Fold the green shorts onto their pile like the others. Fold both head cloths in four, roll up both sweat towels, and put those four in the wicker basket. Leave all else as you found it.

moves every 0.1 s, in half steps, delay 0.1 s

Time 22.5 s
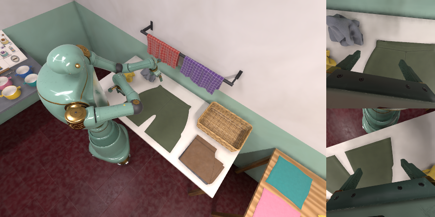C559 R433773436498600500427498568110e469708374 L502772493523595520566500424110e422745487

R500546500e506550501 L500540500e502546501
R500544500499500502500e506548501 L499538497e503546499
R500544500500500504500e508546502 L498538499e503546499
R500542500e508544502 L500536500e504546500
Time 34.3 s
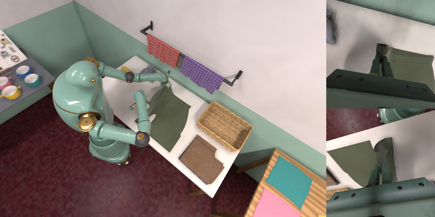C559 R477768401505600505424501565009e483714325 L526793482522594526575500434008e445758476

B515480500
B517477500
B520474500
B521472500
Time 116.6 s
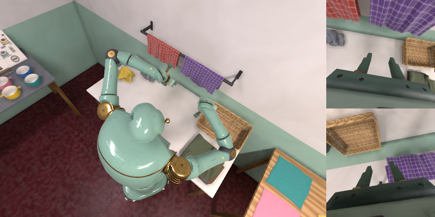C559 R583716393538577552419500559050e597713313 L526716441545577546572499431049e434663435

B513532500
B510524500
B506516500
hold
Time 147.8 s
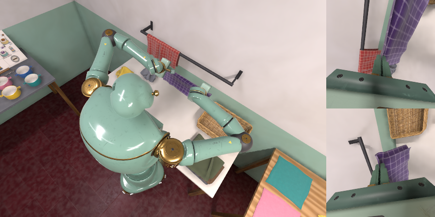C559 R576693396549564559459577450002e593662307 L522692441549565558459576450002e434643446

hold
hold
hold
B500501500
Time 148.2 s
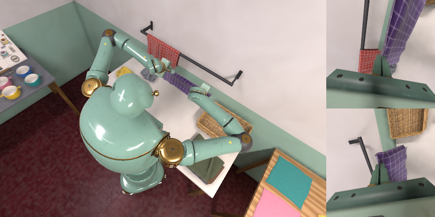C559 R576693396549564559459577451002e593662307 L523692441549565558459576450002e434643446

B500508500
B500519501
B499530501
B499538501
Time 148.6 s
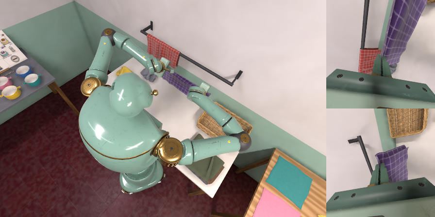C559 R572693399549564559459577451002e587662312 L519692444549565558458576450002e428643451

B500542501
B500540501
B499534501
B499525501
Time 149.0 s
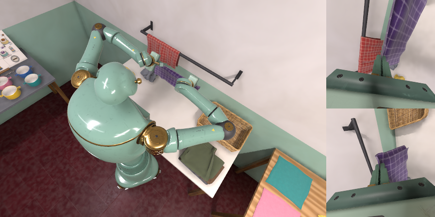C559 R558693411549564559459577450002e577662321 L505692455549565558459576450002e417643459

B500513500
hold
hold
hold
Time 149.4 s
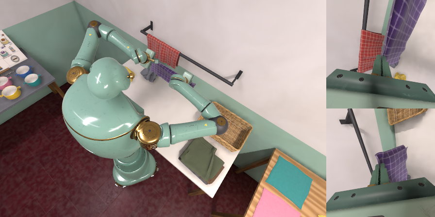C559 R554693415549564559459577450002e572662325 L500692459549565558459576450002e412643464

hold
hold
hold
hold
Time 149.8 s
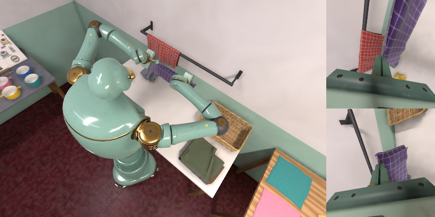C559 R553693415549564559459577450002e571662325 L500692459549565558459576450002e411643464

L501500498500500500500
hold
R497502501 L497502501
R498512499e502518501 L497510501e501518503
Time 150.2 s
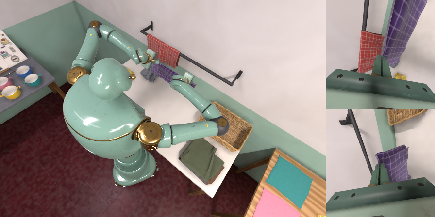C559 R554693415549564559459577450002e572662325 L500692459549565558459576450002e412643464

R501524498e502534501 L500524500e502538505
R503536499e504544502 L502536501e502548505
R500544500e503552504 L499544502e504554506
R500548500e503552504 L498548499e504556506
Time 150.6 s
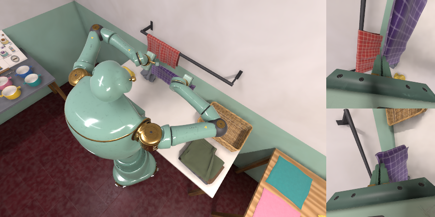C559 R554700415549564559459577450002e572672326 L500699459549565558459576450002e412653465

R500546500e503548504 L498544499e504552506
R498542499e503546504 L500542500e504548506
R499532497e503538504 L500534500e503538504
R500534500e505538503 L499534502e502540505
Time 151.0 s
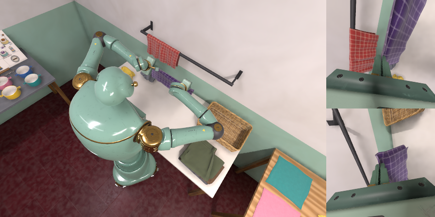C559 R554709415549564559459577450002e572680326 L500708459549565558459576450002e412662466

R500538500e504544504 L497538501e502546505
R500540500e504544504 L498540499e504546506
R501540498e504544504 L500540500e505546507
R501540498e504546504 L500540500e505548507
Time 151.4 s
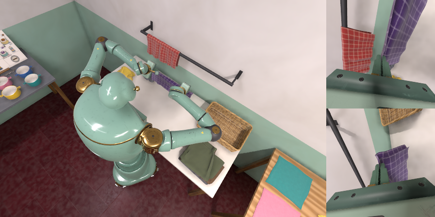C559 R554718415549564559459577450002e574692328 L500718459549565558459576450002e413674468

R498538499e504542504 L498538499e505544507
R498534499e504536504 L498534499e504538506
R499532497e504536504 L500532500e504538506
R501532498e506538505 L500532500e505538507
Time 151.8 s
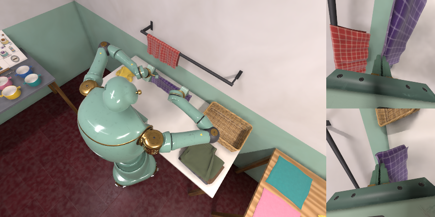C559 R554726415549564559459577450002e574698328 L500725459549565558459576450002e414681469

R501532498e506538505 L498532499e505540507
R499526497e505534507 L498524499e504536506
R498512499e504520504 L498512499e503522504
Le504508500
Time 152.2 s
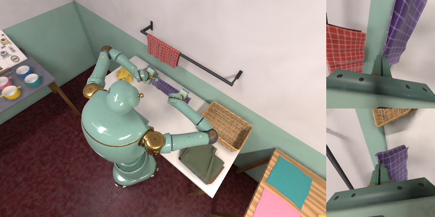C559 R554733415549564559459577450002e576708330 L500732459549565558459576450002e415691471

hold
hold
hold
hold
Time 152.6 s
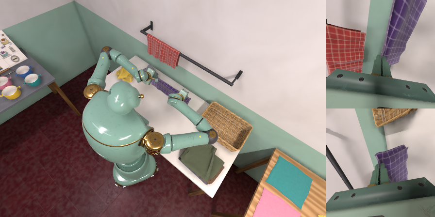C559 R554733415549564559459577450002e576708330 L500732459549565558459576450002e415691471

hold
R501504498 L502504501500502500500
R504510497500502500500 L509510505
R508520497499506502500 L518520509499506502500
R513530497499510502500 L526530511499508502500
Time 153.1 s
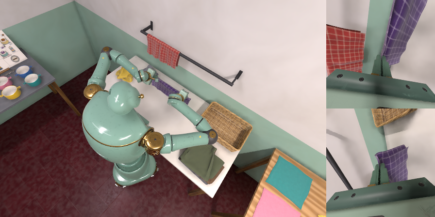C559 R554735415549564559459577451002e576709330 L502734460550565557458576450002e416693471

R515538496499512502500 L535538515499512502500
R517546497496514503500 L543546517499514502500
R520550497496514503500 L546550519499514502500
R520552497499514502500 L548552520499516502500
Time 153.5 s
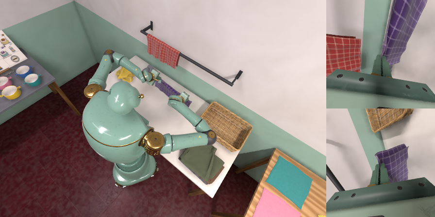C559 R558744414554566552452575454002e575714330 L510743463553567552452575454002e419701471

R520552497499516502500 L548554520497516501500
R520552497498516504500 L548552520497516501500
R520552497498516504500 L546552519499518502500
R521552495499516502500 L546552519499516502500
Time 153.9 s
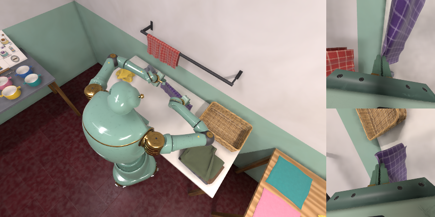C559 R563756414558568545446573459002e574720331 L521755468558569545445573458002e423709470

R521550495497514501500 L548554520499516502500
R520550497498514504500 L547552522499516502500
R518552496498516504500 L546550521498516499500e530520489
R518548496499514502500 L543550517498514499500
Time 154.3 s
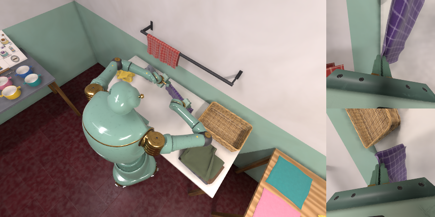C559 R567767413562570537440572465002e572725332 L532767473561570537440571465002e429714468

R515540496499512502500 L537540516499512502500
R511532496499510502500 L529532514499510502500
R508520497499506502500 L520522510500506500500
R504512497500504500500 L510512507502504501500
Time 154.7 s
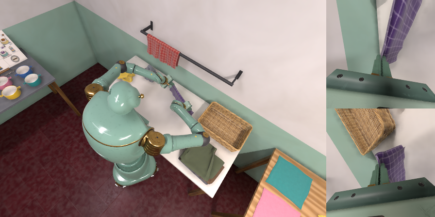C559 R570776413564571531436571469002e571728333 L540775476564571530436570469002e435718465

R500508496 L501508503
R497508496 L495508502
R494512495e499502502 L491514500
R488518492e498504504 L487520498
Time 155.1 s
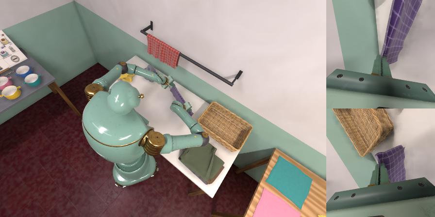C559 R570779412564571530436571470002e571729333 L541777476564571530435570470002e435719465

R484522492 L482524495
R479526489 L477526493
R473522486 L470524489
R468518484 L466518487
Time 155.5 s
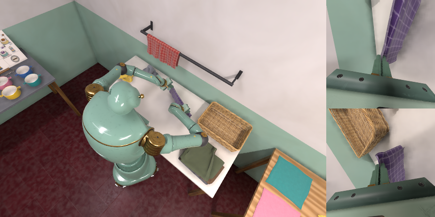C559 R566784410564571530436571470002e570733334 L537783474564571530435570470002e432723465

R467514481 L464514486
R463512479 L463512486
R463512481 L463512486
R463514484497500501500 L463516486
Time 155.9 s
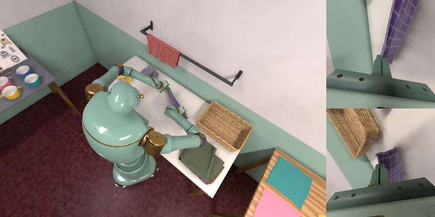C559 R559787407564571531436571470002e568737334 L529786471564571530435570470002e425725467

R466518483 L463518486
R468520484 L464518486
R468520484e488516505 L466520487499500502500
R468522484499502502500 L466522487
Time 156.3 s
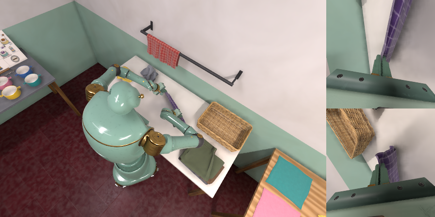C559 R551791403564571530436570470002e565741335 L522791467564571529435570470002e419728467

R470524485 L466524487
R470524485499500502500 L466522487501498503500
R470524485 L468524488
R470526485499500502500 L469524486
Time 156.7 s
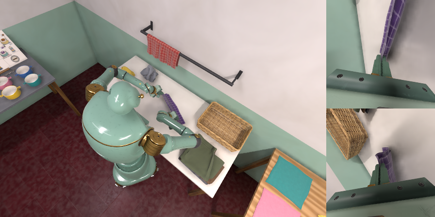C559 R544797400563572530435569470002e562746335 L515796464563572529435569470002e414731466

R471524486 L469526486499500502500
R471526486499500502500 L468526488
R471528486 L470526489e483508498
R472528484 L471526487
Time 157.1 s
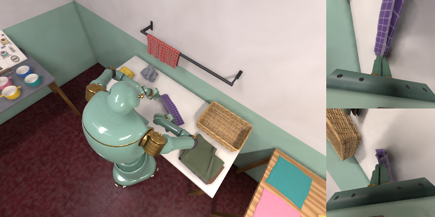C559 R539802397562573529434569469002e559750335 L509801461562573529434569469002e410734466

R472528484499500502500e485516504 L471528487501500503500
R473526486 L470528489
R473528486498500504500 L470528489499498502500
R471528486 L470528489499498502500
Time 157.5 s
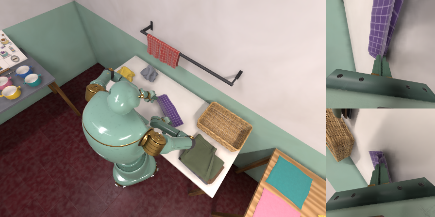C559 R532809394561573529433568469002e555755336 L502808458562573528433568469002e405737464

R471526486 L470526489
R473526486 L471524487501500503500
R477520488 L474520489
R483516489 L479516492
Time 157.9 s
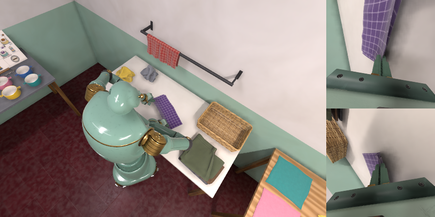C559 R526814391561574529433567469002e550759335 L496814455561574528432567469002e401740463

R488510492 L487510495500500500500
R491506495 L492506498
L496502500
L497500501
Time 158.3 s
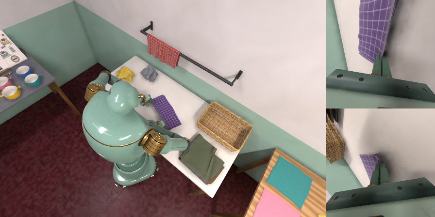C559 R523816390561574529433567469002e549761335 L494816454561574528432567469002e400741462

R501500498
hold
R501500498497500501513 L499498502500500500513
R501498498
R500496500500502500500 L500496500
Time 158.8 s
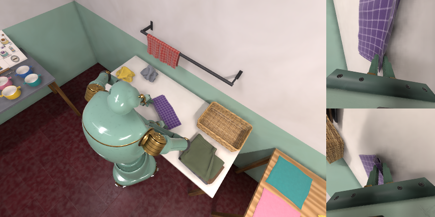C559 R523816390560575528433566468015e549760335 L493816455561574528432567469015e400741462

Re502498505
R500498500500500500511 L501498498500500500511
R498496499499500502500 L499496497499500502500
R493494496498500504500 L494492495498500504500
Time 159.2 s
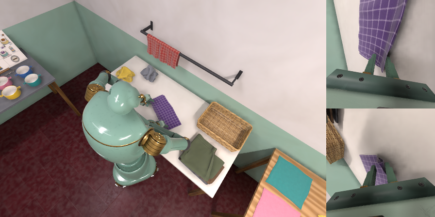C559 R523816390560575528432566468026e549760336 L493815454560575528432566469026e400740463

R484488492495500509500 L484488492497500510500
R479482489493500514504 L476482490495500515504
R475474487492500521500 L476474490490498520500
R479468489491500522500 L479468489489498521500
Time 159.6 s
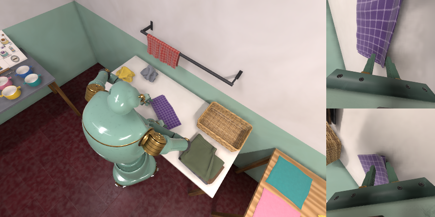C559 R519812388551582524425557465030e550760334 L489811452552582525426558465030e399736465

R491474495493498514500 L487474491492498516500
R507484504495494506500 L494484495495496511500
R522482509494490508500 L498482495495490509500
R534472513492486512505 L501472494493486510505
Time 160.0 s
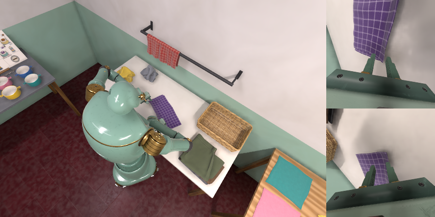C559 R520807388543588522422548459030e554756333 L487807451543588522422548460030e402731467

R544464515490480515500 L503464490490480515500
R550460521489476517503 L503460486488476519503e542470510
R549462527486474518500 L502460483486474518500e545468509
R545466532486472518500 L502466483486472518500
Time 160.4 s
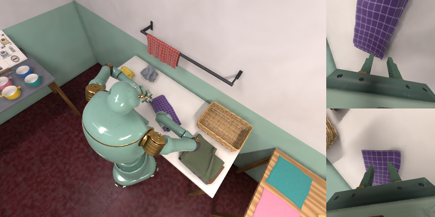C559 R530799393528594520426534442038e565744330 L487798448529594520426535443038e409726469

R536474536489472517500 L502476483487472516500
R531482540490470515503 L503484481488472514503
R528488546492468512500 L505488478489468508500
R527490549494466508500 L505492476490466502500
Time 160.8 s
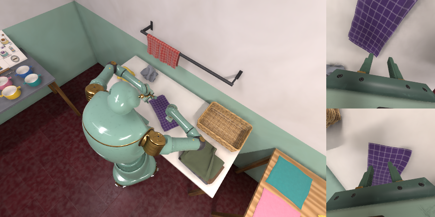C559 R538795402513598516438521424041e568738331 L488794444515597516438522424041e417722469

R526492551494466508500 L506494471489466499500
R525494553494466508500 L506494470488466501500
R522494554495466506500 L508494471490468502500
R519494550495466506503 L508494471491468500503
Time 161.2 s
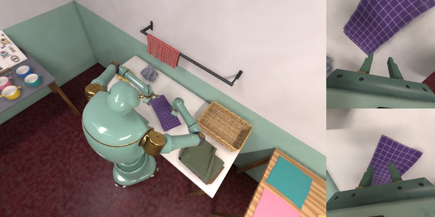C559 R543794412504599513456514411041e567736336 L489793438512599512457516411041e421722468

R515494546495466506500 L510496471489466499500
R510494543494466508503 L513496471489466499500
R506496537494466508500 L515498474491468500500
R503498530496466507500 L520500479491468500500
